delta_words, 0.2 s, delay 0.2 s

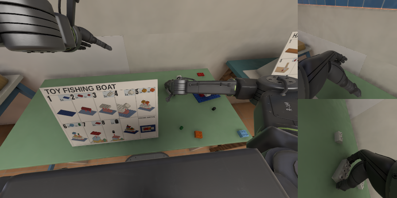R 142 516 412, 33 92 20, -52 0 85, 64, tips 13 1 105, 19 80 107, 5 76 105, -8 34 55, -18 33 50. L -166 172 340, 46 67 58, 79 -1 -61, 81, tips 13 10 103, 18 -89 104, 3 -89 105, -11 -90 102, -24 -88 86. Base. Camera 536, 0 83 56, 100 0 0

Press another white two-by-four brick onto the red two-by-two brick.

R away 1 tipaway 0 close 29t501526498i500494501m500488498r500500497l501500498 L right 0 B500500500
